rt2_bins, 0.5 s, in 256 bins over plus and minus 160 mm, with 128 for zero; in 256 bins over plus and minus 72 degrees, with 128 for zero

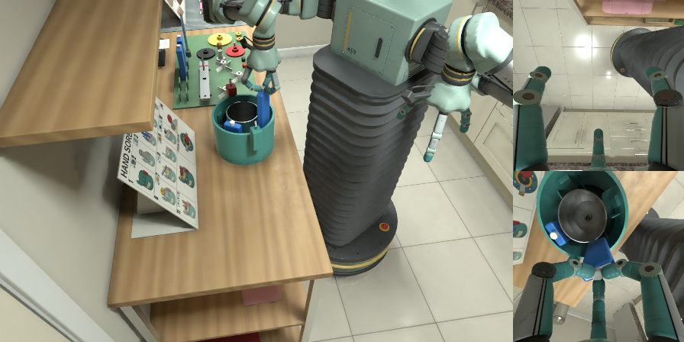R 411 -105 1119, 0 -1 -100, -87 50 -1, 11, tips 0 -15 130, 12 6 130, -10 7 129. L 276 347 1188, 0 0 -100, 1 -100 0, 142, tips 0 82 147, 71 -41 147, -71 -41 147. Base. Camera 978 598 1780, -40 -53 -75, -78 62 -3

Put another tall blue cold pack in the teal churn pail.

0 128 128 118 128 128 128 255 128 128 128 128 128 128 128 128 128 128 128 128 128 128 128 0 128 128 128 128 128 128 128 128 128 128 128 128
